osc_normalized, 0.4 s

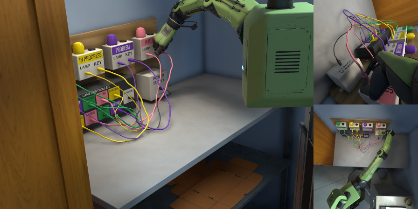R 417 -746 1045, 34 -50 -80, 56 79 -26, 3, tips 18 34 107, 19 59 108, 6 45 62, -10 43 56. Base. Camera 250 973 1455, 11 -93 -36, -99 -9 -6

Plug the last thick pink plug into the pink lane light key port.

[0.033, -0.023, 0.010, -0.061, 0.044, -0.007, 1.00, 0.000, 0.000, 0.000, 0.000, 0.000, 0.000, 0.000, 0.000, 0.000, 0.000, 0.000, 0.000, 0.000, 0.000, 0.000]
